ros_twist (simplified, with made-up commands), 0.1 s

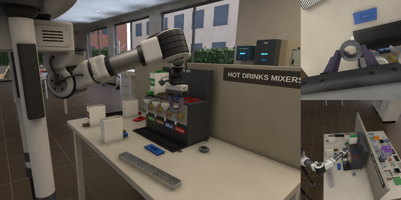R 746 4 989, -2 -2 -100, -2 100 -2, 54. Base. Camera 58 -710 1246, 58 78 -21, 80 -60 0

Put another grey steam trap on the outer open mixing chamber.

twist: {linear: {x: 0.182, y: 0.179, z: 0.088}, angular: {x: 0.00, y: 0.00, z: 0.00}}
gripper: {position: 0.044}
cmd_vel: {linear: {x: 0.000, y: 0.000}, angular: {z: 0.00}}
